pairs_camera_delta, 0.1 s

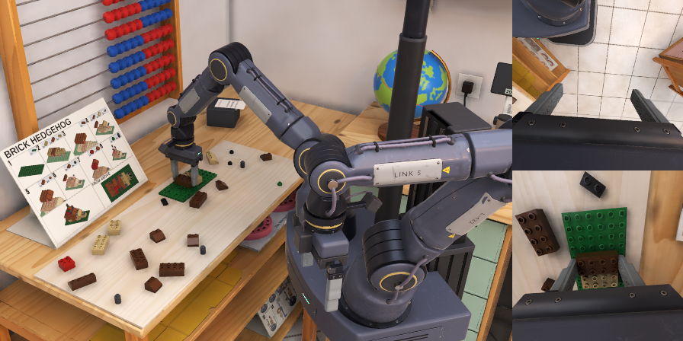R -226 26 1909, -1 87 50, -87 -26 42, 62. L 108 191 1039, -1 87 50, 26 48 -84, 110. Base. Camera 1021, 1 -87 -50

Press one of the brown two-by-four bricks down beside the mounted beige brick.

R: position x=+1 y=+1 z=+4 rotation rx=+0.0 ry=+0.0 rz=+0.1 grip=-10 | L: position x=+0 y=+0 z=+0 rotation rx=+0.0 ry=+0.0 rz=+0.0 | base forward=+0 left=+0 turn_left=+0.0
